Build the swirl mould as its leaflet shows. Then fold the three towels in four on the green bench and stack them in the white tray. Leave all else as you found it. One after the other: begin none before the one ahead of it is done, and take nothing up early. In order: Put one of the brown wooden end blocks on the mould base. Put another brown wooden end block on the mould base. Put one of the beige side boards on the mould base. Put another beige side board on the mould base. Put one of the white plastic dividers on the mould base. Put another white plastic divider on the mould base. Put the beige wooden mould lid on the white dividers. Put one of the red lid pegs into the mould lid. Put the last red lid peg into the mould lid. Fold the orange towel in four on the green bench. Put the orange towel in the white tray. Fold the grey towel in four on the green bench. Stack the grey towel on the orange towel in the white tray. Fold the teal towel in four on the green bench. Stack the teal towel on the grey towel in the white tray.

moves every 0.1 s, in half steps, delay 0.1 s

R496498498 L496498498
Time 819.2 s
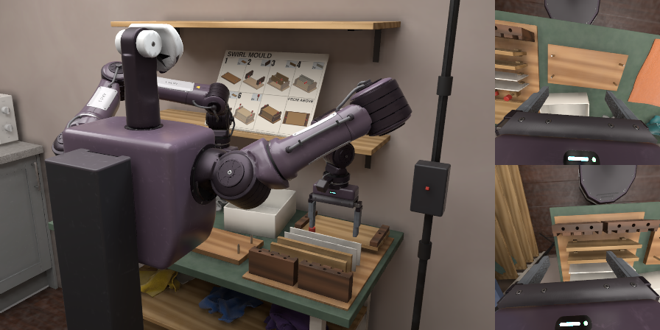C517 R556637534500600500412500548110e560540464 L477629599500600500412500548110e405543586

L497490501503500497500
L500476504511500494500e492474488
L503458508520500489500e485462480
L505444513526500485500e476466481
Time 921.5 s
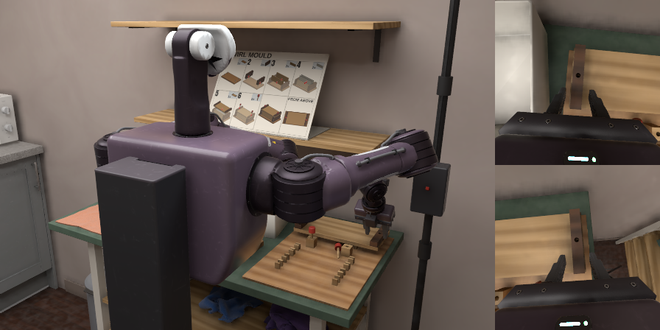C517 R601666586524588541586500449045e586571490 L545666619524588540586500449044e463574568

R499508502498500499495 L497508501
R499508502 L497508501
R499508502 L499508502
R499508502 L499508502
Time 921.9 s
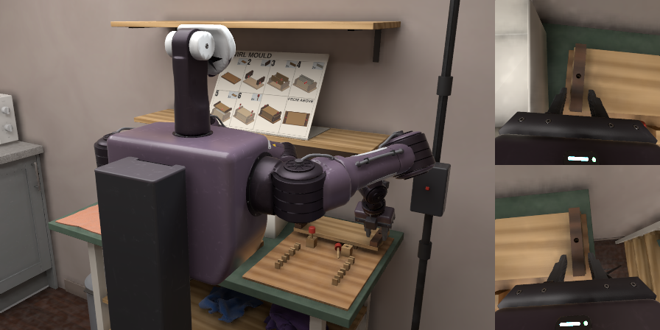C517 R601668586524589540586500449040e585572491 L546668620524588540586500449041e464576568

R499508502 L499508502502500501497
R499508502 L499508502
R500506500501502498497 L497506501
hold
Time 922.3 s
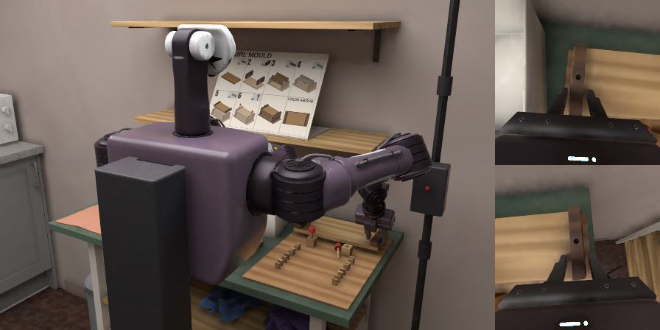C517 R602670587524589540586500449040e584573492 L547670621524588541586500449038e466578567

R496498498500500500500
hold
L496498498
hold
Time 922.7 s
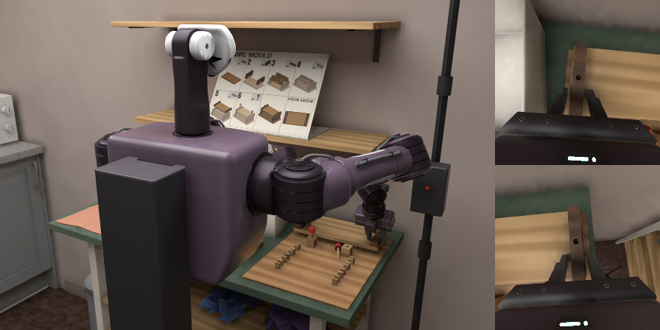C517 R602671587524588540586500449037e584574492 L546671621524588541586500449038e466578567

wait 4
L495496498
hold
R499496497
hold
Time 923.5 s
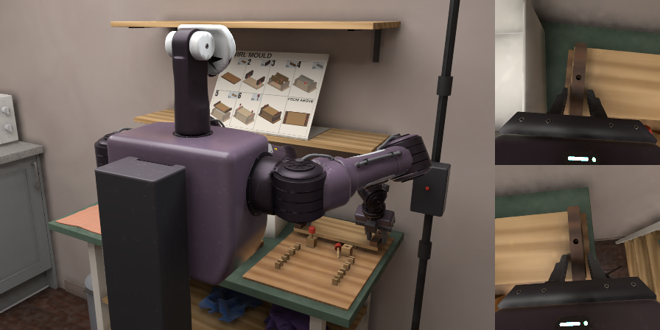C517 R602671587524588540586500449037e584574492 L546671621524588541586500449038e466578567

hold
R496498498500500500463 L497498497500500500462
hold
hold
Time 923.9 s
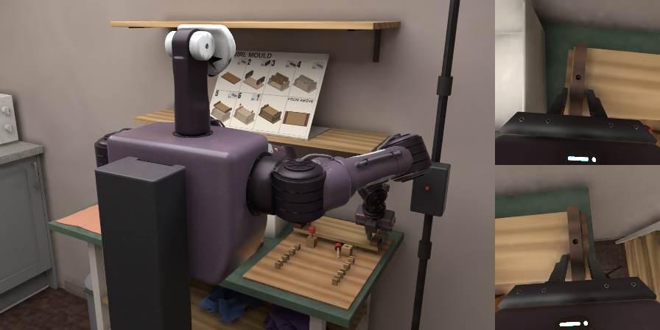C517 R602671587524588540586500449037e584574492 L547671620524588541586501449038e466578567

hold
hold
hold
hold
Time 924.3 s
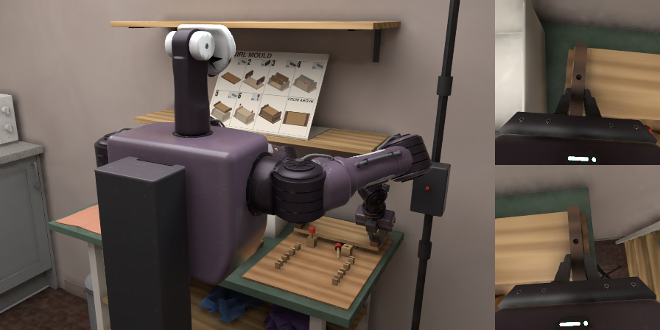C517 R602671587524588540586500449024e584574492 L546671621524588541586501449024e466578567

hold
R496484498 L495484498
R496466498 L495466498
R497446497 L495448498
R494436493 L492438492
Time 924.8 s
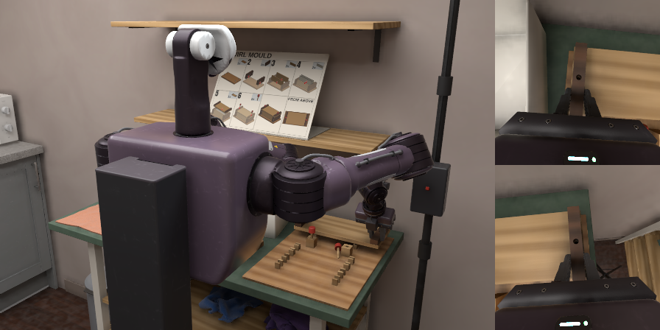C517 R602669587524589540586500449024e585572491 L546669621523588541586501449023e465576567

R490436487 L490436487
R487440479 L487440481
R477448472 L477448472
R469456467 L466456468
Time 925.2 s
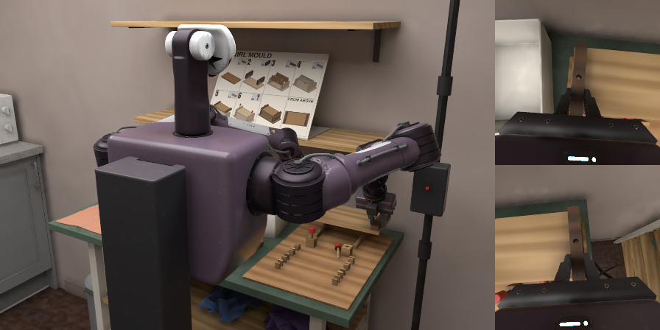C517 R601655585524588540586500449024e587565487 L545655618524588541586501449023e461567569

R460468463e507478475 L458468462e464468513
R454476460 L453478462e460470511
R451488461 L450488460498500499500
R449496462 L446494463
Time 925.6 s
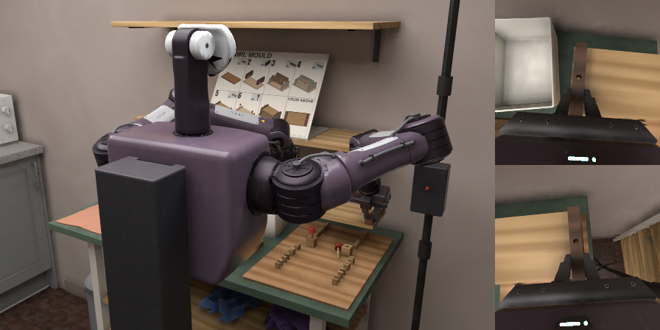C517 R593647577524588540586499449024e589560480 L537647610524588541586500449023e451559572

R448498464 L445498465
R445498467 L444498469
R444500469 L441500470
R442500472 L440500472
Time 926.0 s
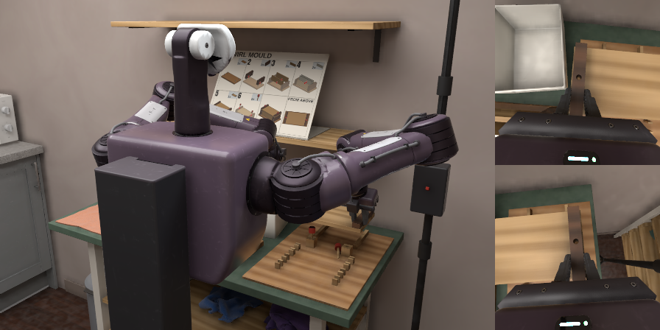C517 R581647569524588540586500449024e590559476 L526647602524588541586500449023e440556575

R441498474 L439498475
R441498476e490490518 L438498477
R440498478 L437498479
R439498480 L438498482
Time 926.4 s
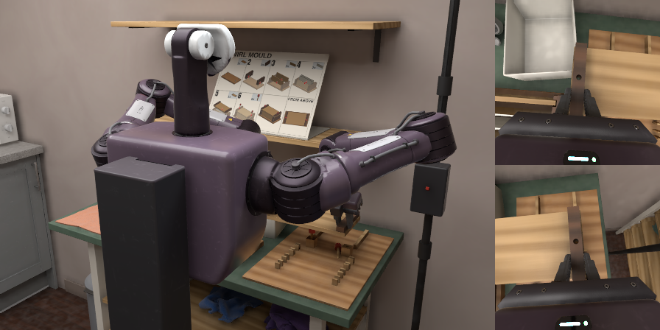C517 R568647563524589540586500449024e589558478 L513647597524588541586500449023e429554576

R437500483 L437500483
R438500488 L436500487e447496496
R437498490 L436498492e446498494
R437498494 L437498494e442502492
